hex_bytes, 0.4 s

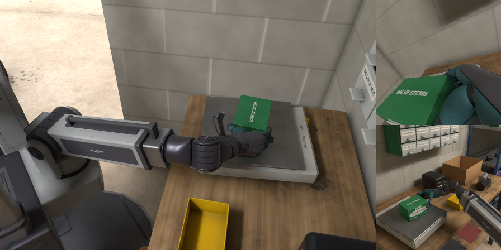R 188 672 667, 16 45 88, 98 2 -19, 93, tips 17 -13 121, 23 101 119, 4 99 123, -12 99 120, -28 94 102. Camera 797, 0 70 71, 100 0 0

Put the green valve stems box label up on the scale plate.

8008008018057EF7FE00080A7E27EB8088167E780281580A80380D80B7F68237F7
